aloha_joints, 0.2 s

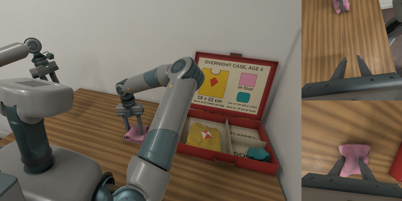R joints 129 12 -126 104 -59 71 66, 549 -78 20, 2 -21 -98, 11 -97 21, 55. L joints 129 63 -105 101 127 -94 -48, 520 344 171, 0 -34 -94, -100 -1 1, 42. Torso joints 457. Base. Camera -207 -337 651, 85 21 -48, 27 -96 6
[2.260, 1.096, -1.833, 1.756, 2.214, -1.637, -0.842, 0.33, 2.251, 0.203, -2.202, 1.815, -1.038, 1.246, 1.150, 0.43, 0.457, 0.000, 0.000, 0.000]

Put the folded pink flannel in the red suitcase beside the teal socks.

[2.260, 1.096, -1.833, 1.756, 2.214, -1.638, -0.843, 0.33, 2.255, 0.194, -2.211, 1.816, -1.044, 1.251, 1.163, 0.40, 0.457, 0.000, 0.000, 0.000]
